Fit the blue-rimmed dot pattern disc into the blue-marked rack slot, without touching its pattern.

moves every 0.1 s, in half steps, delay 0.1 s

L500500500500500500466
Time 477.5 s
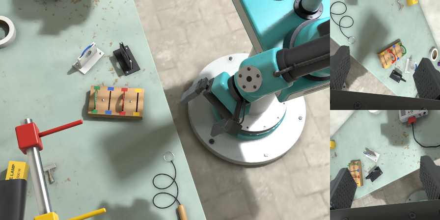C570 R486739472431568474503538593094 L528749339433571478431451553094

L490506510500500498500
L476514525497500496500
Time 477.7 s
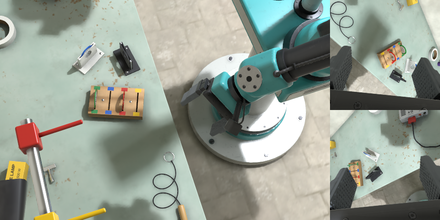C570 R487739472431568474503538593094 L527750339434572478430452553081

L458522540493500495500
L443530555491500494500
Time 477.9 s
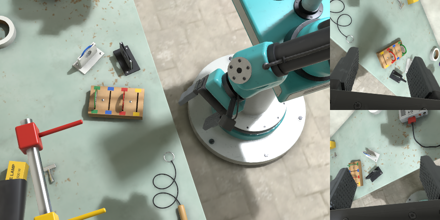C570 R487739472431568474503538593094 L523752343435572476430454554063

L432536563490498492500
L429538568490498492500
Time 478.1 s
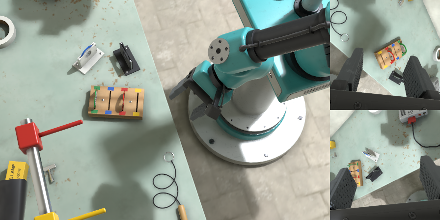C570 R487739472431568475503538593094 L516756350437573473428458555060

L427538570490498492500
L429536568488500492500
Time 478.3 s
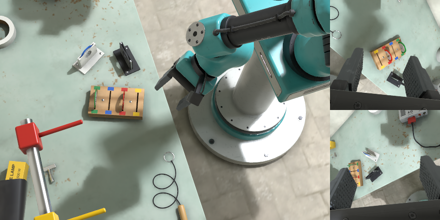C570 R487739472431568475503538593094 L508760358440574470426463556060

L429538568488500492500
L429538570490498492500
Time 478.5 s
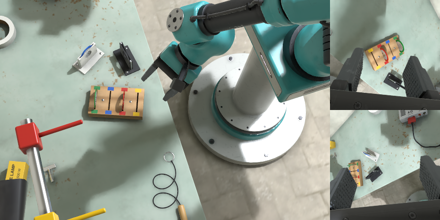C570 R486739472431568475503538593094 L501764365442575467425468558060

L429538570490500492500
L429538568490500492500
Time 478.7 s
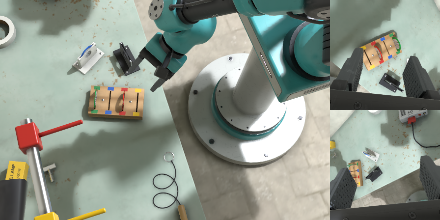C570 R486739472431568475503538593094 L493768373445575463424473559060

L429538568490500492500
L427538570488500490500
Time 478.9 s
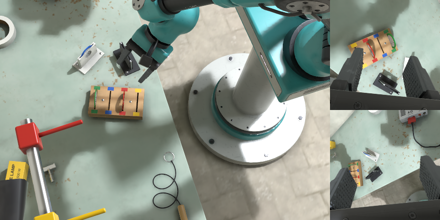C570 R486739472431568475503538593094 L485772380448576460423478559060

L429538568488500492500
L429538568490498492500
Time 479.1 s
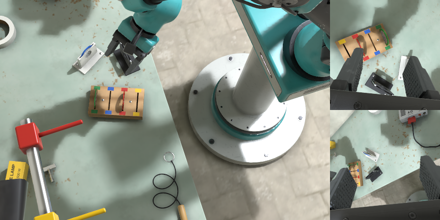C570 R486739472431568475503538593094 L478776388451576457422484560060

L429538568490498492500
L430542565490500492500
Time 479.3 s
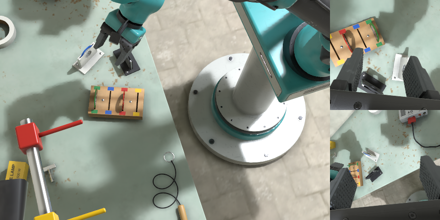C570 R486739472431568475503538593094 L470780395454576453420489560060

L434546563490500492500
L439550558491500494500
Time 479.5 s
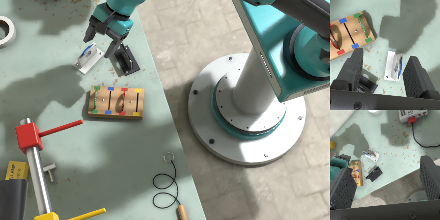C570 R486739472431568475503538593094 L463785402457576450420494560060

L453550545491500496500
L469550530493500495500
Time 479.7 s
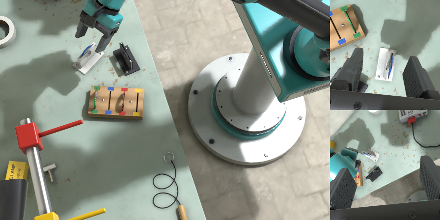C570 R486739472431568475503538593094 L457791408459575448420498560060

L484536515
hold
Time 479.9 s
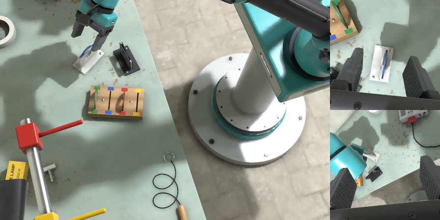C570 R486739472431568474503538593094 L455795410460575447420500560060

hold
L500502500500500500464
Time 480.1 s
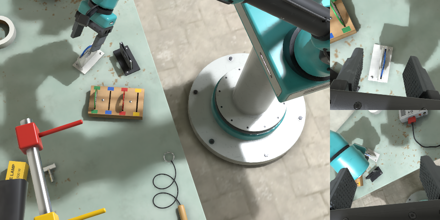C570 R486739472431568474503538593094 L455795410460575447420499560060

L501520504500502500500
L499536508
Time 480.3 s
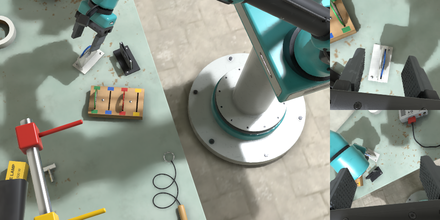C570 R486739472431568474503538593094 L455797410460575447420500560047

L499538506500502500500
L499532504500502500500
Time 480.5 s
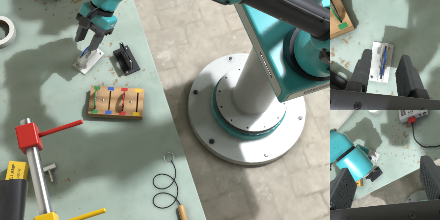C570 R486739472431568474503538593094 L455801411459574447421500561029

L500524502500502500500
L500516502
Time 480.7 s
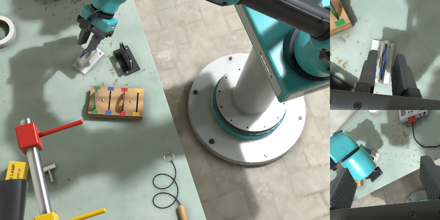C570 R486739472431568474503538593094 L455804411459574447421500561024

L500508500
L500504500
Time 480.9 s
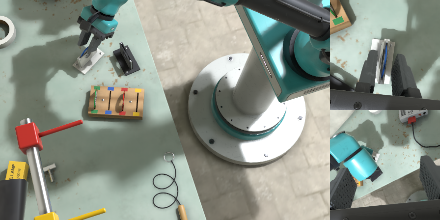C570 R486739472431568474503538593094 L455805411459574447421500561024

hold
L500500500500502500476
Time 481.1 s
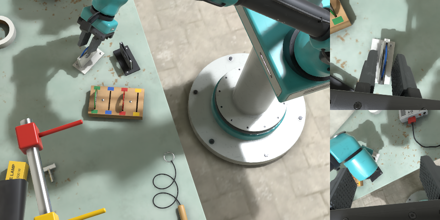C570 R486739472431568474503538593094 L455805411459574448421500561024

hold
hold
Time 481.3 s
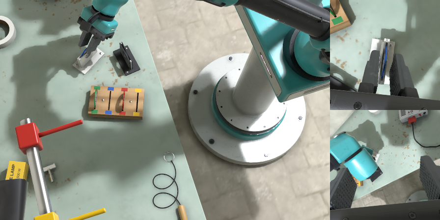C570 R486739472431568474503538593094 L455805411458574448422500562010

hold
hold
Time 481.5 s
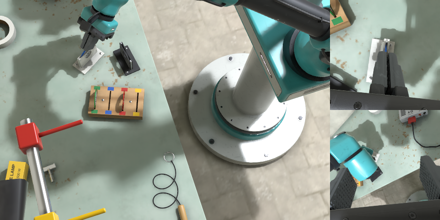C570 R486739472431568474503538593094 L455805411458574448422500562001

hold
L500496500
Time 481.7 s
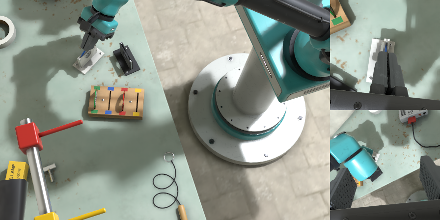C570 R486739472431568474503538593094 L455805411458574448422500562001

L500486500
L500474500
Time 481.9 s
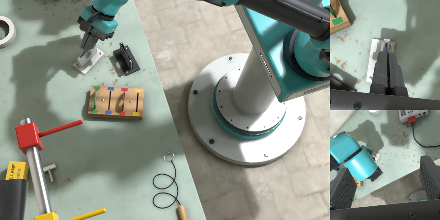C570 R486739472431568474503538593094 L455804411458574448422500562001

L500464500
L500454500
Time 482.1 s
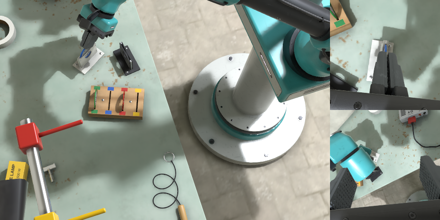C570 R486739472431568474503538593094 L455800411458574448422500562001

L500446500
L503446493500496500500
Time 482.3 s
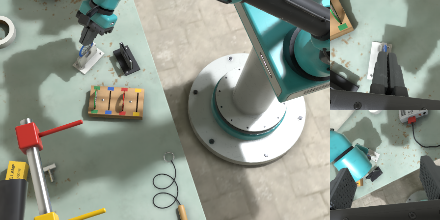C570 R486739472431568474503538593094 L455794411458574448422500562001

L509450482500492500500
L520460462500486500500
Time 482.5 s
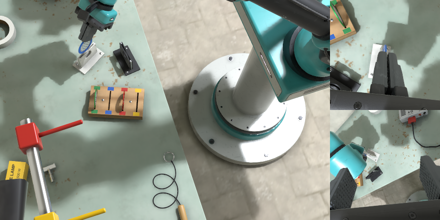C570 R486739472431568474503538593094 L456789410460574447420500560001

L530476442500476500500
L536490431500468498500
